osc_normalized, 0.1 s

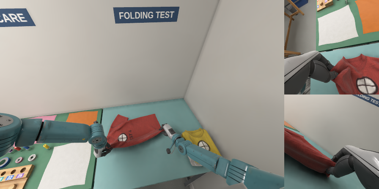R 489 -227 40, 50 25 -83, 84 9 53, 0, tips 14 39 125, 22 49 125, 4 48 126. L 393 130 106, 30 -47 -83, 48 -67 56, 0, tips 20 -39 125, 22 -52 126, 5 -39 121. Base. Head -10 42. Camera 103 -15 772, 73 -13 -67, -18 -98 0

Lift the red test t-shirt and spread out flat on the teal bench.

[-0.041, 0.000, -0.022, 0.000, 0.000, 0.000, 0.99, 0.000, 0.000, 0.000, 0.000, 0.000, 0.000, 0.000, 0.000, 0.000, -0.058, -0.001, -0.055, 0.010, 0.022, -0.005, 1.00, 0.000, 0.000, 0.000, 0.000, 0.000, 0.000, 0.000, 0.000, 0.000, 0.000, 0.000, 0.000, 0.000, 0.000]
